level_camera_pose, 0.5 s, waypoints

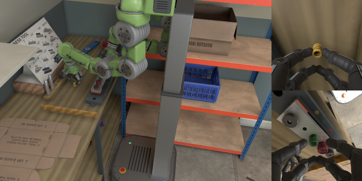R -174 852 1285, -33 89 -31, 69 0 -72, 32, tips 18 -24 146, 18 24 146, -18 6 146, -18 -6 146. L -351 922 1265, 7 98 19, -93 0 37, 12, tips 18 14 147, 18 -14 147, -18 -6 146, -18 5 146. Base. Camera 985, 2 62 79, 100 -3 0
R456713571467589469569500428032t500500500i500500500m500500500r500500500 L412731566507598519407500537012t500500500i500500500m500500500r500500500 B500500500

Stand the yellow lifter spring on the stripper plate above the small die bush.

R478710582491599492569500427033m500489495r500511495 L439718576508598518407500538001t500490496i500515494m500511495r500489495
